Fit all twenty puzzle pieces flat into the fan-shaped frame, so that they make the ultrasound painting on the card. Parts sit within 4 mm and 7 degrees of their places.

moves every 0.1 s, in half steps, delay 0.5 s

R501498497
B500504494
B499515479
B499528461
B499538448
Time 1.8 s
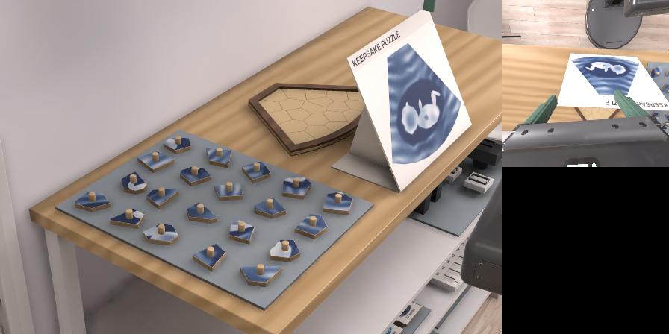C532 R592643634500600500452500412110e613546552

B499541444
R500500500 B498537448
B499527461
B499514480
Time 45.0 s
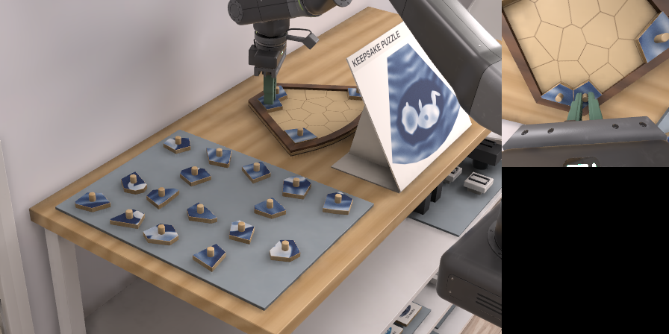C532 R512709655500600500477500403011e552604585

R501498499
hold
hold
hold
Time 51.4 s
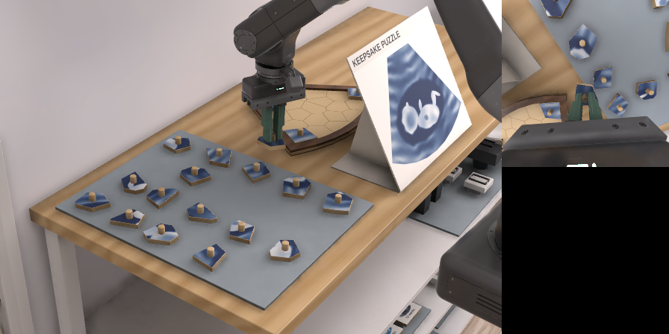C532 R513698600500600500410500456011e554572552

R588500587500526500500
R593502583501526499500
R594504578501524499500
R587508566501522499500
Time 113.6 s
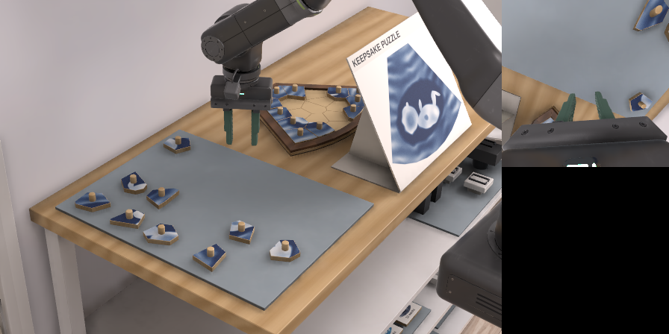C532 R495701594500600500400500509037e545578549

R450514457
R470514473
R489508489
hold
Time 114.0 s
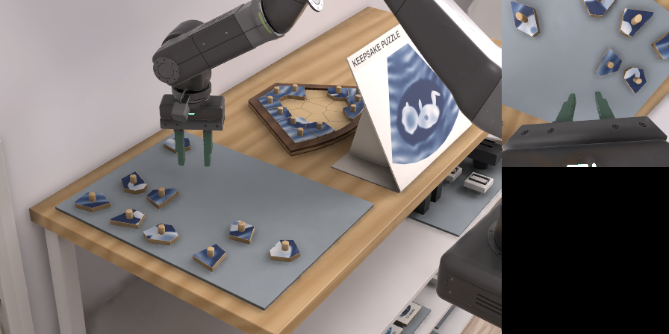C532 R471702573501600500400501506037e532586536

hold
hold
hold
hold
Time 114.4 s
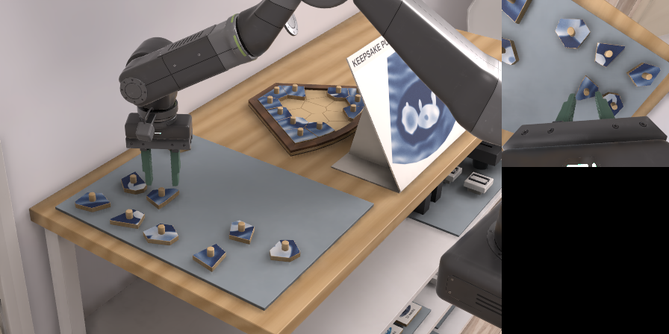C532 R461705566501600500400501506037e528591532

R504498501
R506498503
hold
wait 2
R501508501500498500500
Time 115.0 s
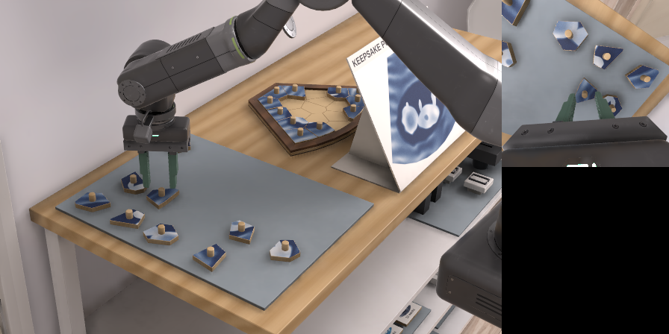C532 R461705565500600500400500506037e528591532

R501516501
R503520500
R501518499501500501463
R501512499
R503504500500500500500
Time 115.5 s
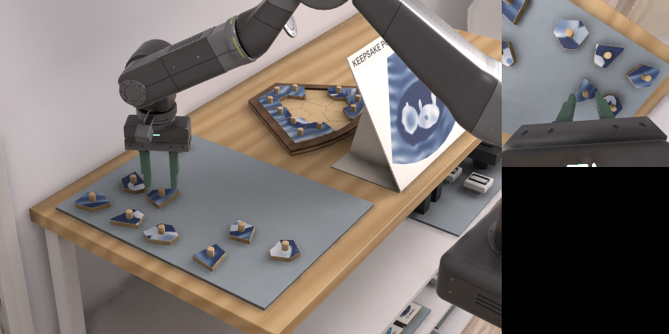C532 R461705565500600500400500505037e528591532

hold
hold
hold
hold
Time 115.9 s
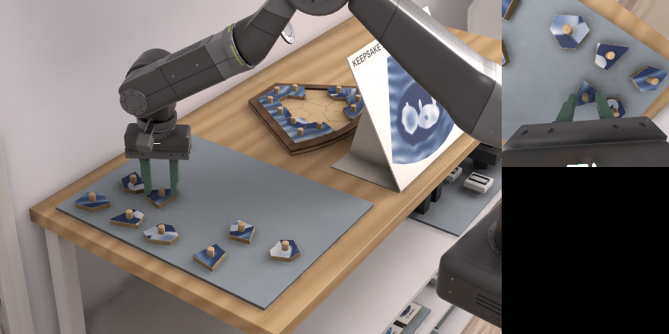C532 R461709565500600500400500505037e527593533

hold
R503486500
R504472501
R511462508
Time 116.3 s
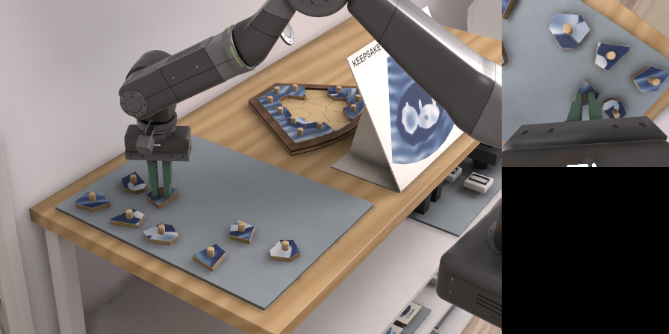C532 R461710566500600500400500505011e526594533

R523460517500502500500
R544464532
R564468549500504500500
R585478567500504500500
R598488577500504500500
R604494580500504500500
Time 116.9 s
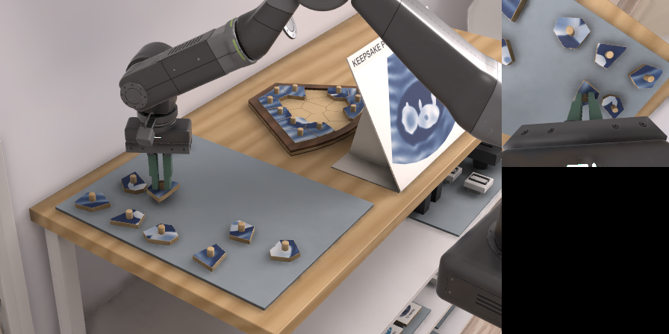C532 R463704567500600500400500505011e530589533

R604496580500506500500
R602498581501506499500
R604500583501504499500
R605498581501504499500
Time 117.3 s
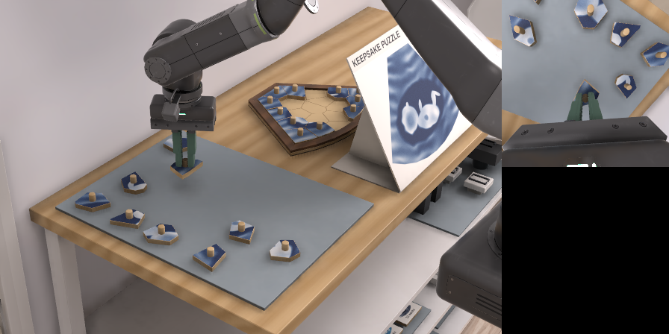C532 R477699578500600500400500507011e539580540

R604498580500506500500
R602498578
R604498580501504499500
R604500580501506499500
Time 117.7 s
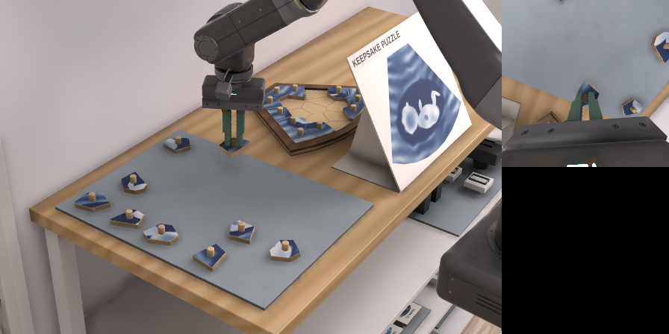C532 R496698594500600500401500511011e546576548

R601504577
R590510569500504500500
R574512559
R553514541501502499500
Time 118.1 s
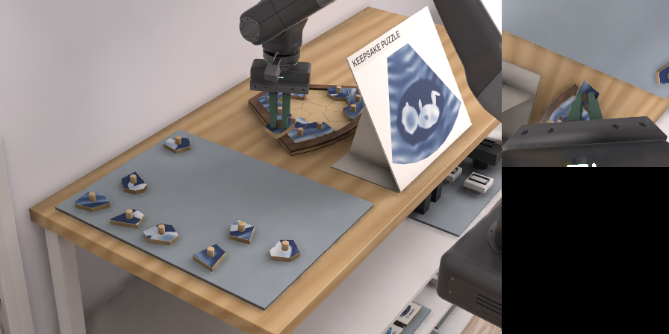C532 R519698611500600500401500514011e557573559

R533512524501502499500
R516508510
hold
hold
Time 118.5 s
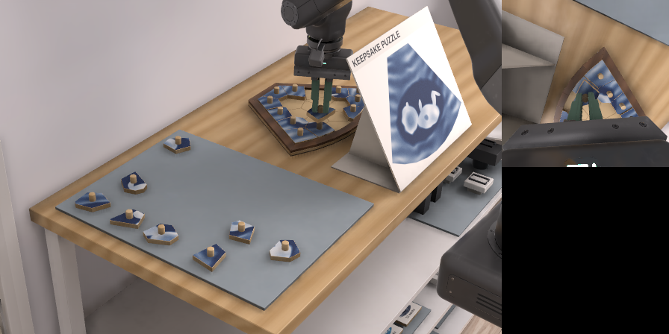C532 R540700628500600500402500517011e567574570

hold
hold
hold
R499498496
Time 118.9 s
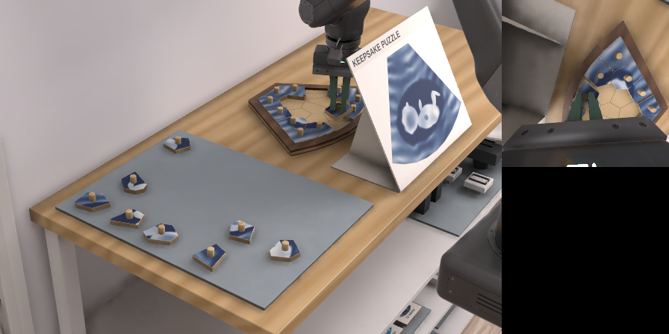C532 R548703634500600500402500519011e570576575

hold
hold
hold
hold
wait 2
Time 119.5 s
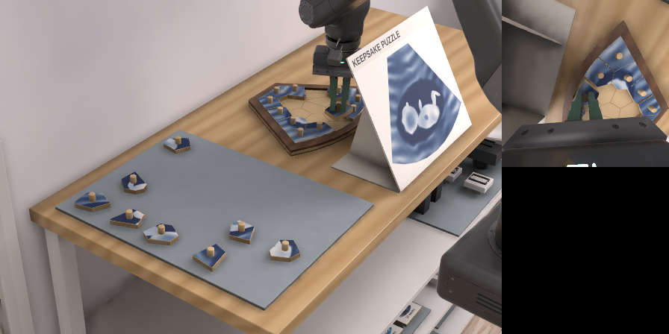C532 R547702634500600500402500519011e570576575

R501508499
R501516499
R501518499
R501516499
R501516499
R501514499
R501508496
R501504493
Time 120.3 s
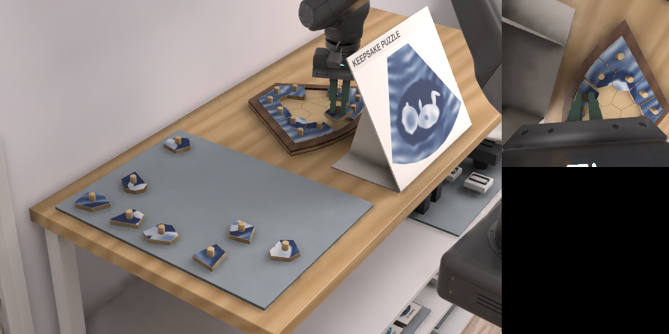C532 R547704634500600500402500519011e569577575

R500504494
R500504497
hold
hold
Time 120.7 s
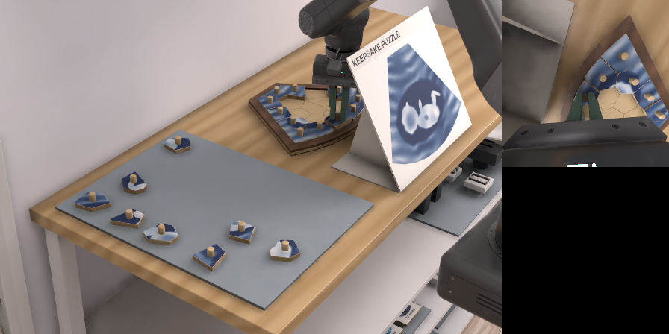C532 R548708634500600500402500519011e568579577

R501500499500500500512
hold
hold
hold
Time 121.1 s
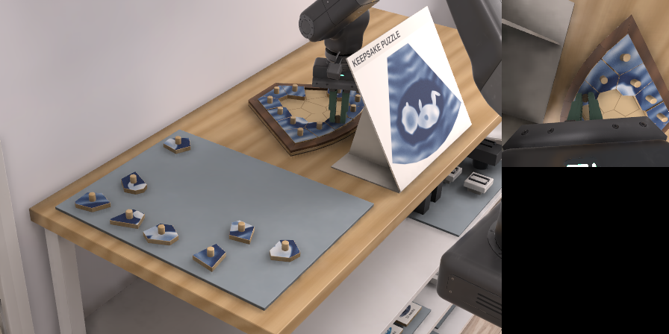C532 R548709633500600500402500519011e568580577

hold
R500498497
hold
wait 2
R501486499
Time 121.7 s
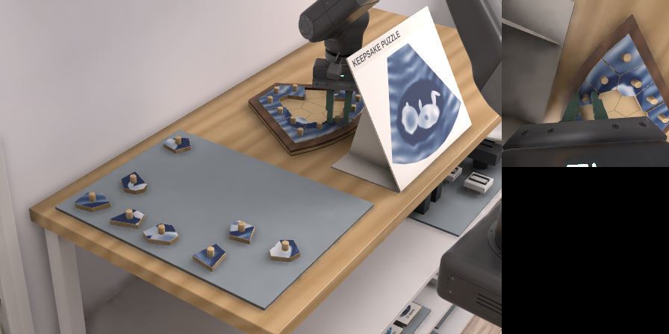C532 R548710633500600500402500519023e568580577

R500474497
R494468489500498500500
R486472477500494500514
R470476459500488500500
R456478440500484500500
R440484421500478500500
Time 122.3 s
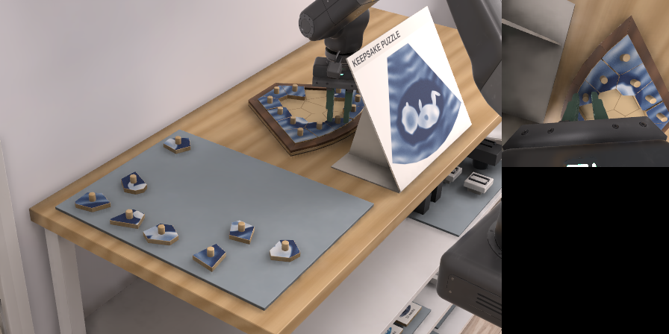C532 R548707633500600500402500519023e569578576

R431492407500474500500
R429496399500472500500
R430496400500472500500
R433498400500472500500
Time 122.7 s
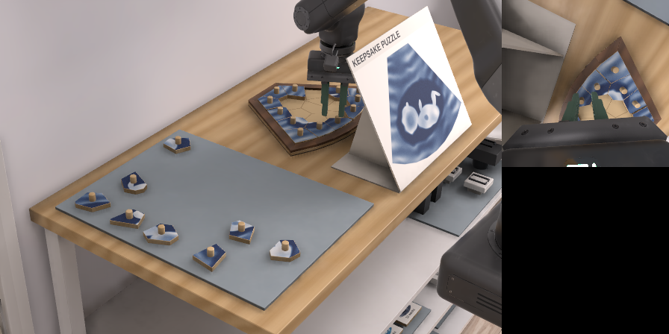C532 R543702627500600500401500512026e568575572

R434500399499472501500
R437498396499474501500
R440498393499474501500
R443500393499472501500
